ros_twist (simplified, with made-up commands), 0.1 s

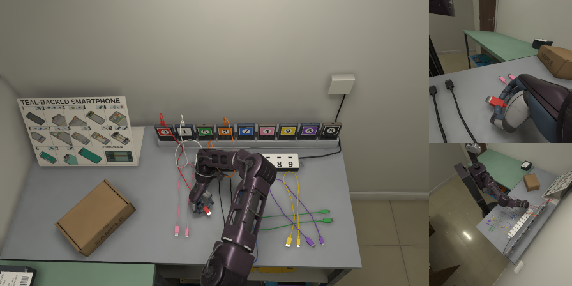R 231 -417 25, -43 33 -84, 61 79 0, 5, tips 15 26 90, 15 51 92, 6 37 57, -8 34 51, -18 33 46. Base. Camera -31 -23 1240, 22 -47 -85, -95 -30 -8

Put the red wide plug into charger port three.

twist: {linear: {x: 0.002, y: -0.012, z: 0.037}, angular: {x: -0.26, y: -0.09, z: -0.09}}
gripper: {position: 0.000}
thumb: {thumb_x: 0.000, thumb_y: 0.000, thumb_z: 0.000}
index: {index_x: 0.000, index_y: 0.000, index_z: 0.000}
middle: {middle_x: 0.000, middle_y: 0.000, middle_z: 0.000}
ring: {ring_x: 0.000, ring_y: 0.000, ring_z: 0.000}
little: {little_x: 0.000, little_y: 0.000, little_z: 0.000}
cmd_vel: {linear: {x: 0.000, y: 0.000}, angular: {z: 0.00}}
